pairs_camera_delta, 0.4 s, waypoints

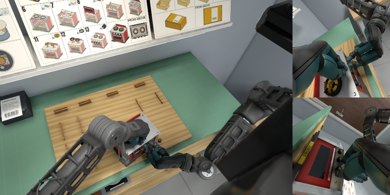R 9 185 732, -66 -63 41, -71 34 -61, 3, tips 15 33 125, 16 58 126, 7 44 67, -10 41 59. L -28 164 705, -5 58 81, -77 49 -40, 0, tips 15 -42 123, 23 -49 125, 7 -49 125, -10 -42 58. Base. Camera 798, 9 -61 -79

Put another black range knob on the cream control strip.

R: position x=+1 y=+0 z=+0 grip=+8 thumb thumb_x=+0 thumb_y=-6 thumb_z=-1 index index_x=-1 index_y=+6 index_z=+0 middle middle_x=+0 middle_y=+0 middle_z=+0 ring ring_x=+0 ring_y=-1 ring_z=+0 | L: position x=+0 y=+10 z=+11 rotation rx=-0.2 ry=+0.1 rz=-0.1 thumb thumb_x=+0 thumb_y=-5 thumb_z=-1 index index_x=+0 index_y=+1 index_z=-1 middle middle_x=-1 middle_y=+2 middle_z=-2 ring ring_x=+0 ring_y=+0 ring_z=+0 | base forward=+0 left=+0 turn_left=+0.0
